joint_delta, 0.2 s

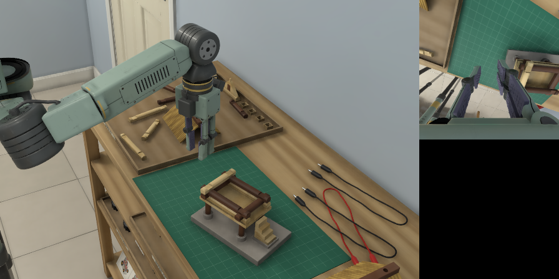R joints 95 109 -72 100 -69 103 -15, 577 -313 133, 1 -1 -100, 42 -91 1, 32. Torso joints 590. Base. Camera 159 -1139 779, 39 73 -56, 88 -47 1

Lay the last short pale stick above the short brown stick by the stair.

R489499513577526484555500 B500500500
